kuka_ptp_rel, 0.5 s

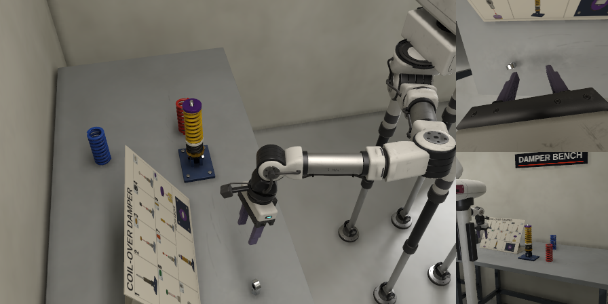R joints -68 102 93 88 87 76 -25, 810 241 936, 24 8 -97, 8 -99 -6, 56. Torso joints 601. Base. Camera 1057 861 1937, -20 -65 -73, -95 30 0

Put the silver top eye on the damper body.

PTP_REL {A1 7.72, A2 -5.82, A3 4.43, A4 -26.36, A5 -5.50, A6 8.62, A7 14.84}
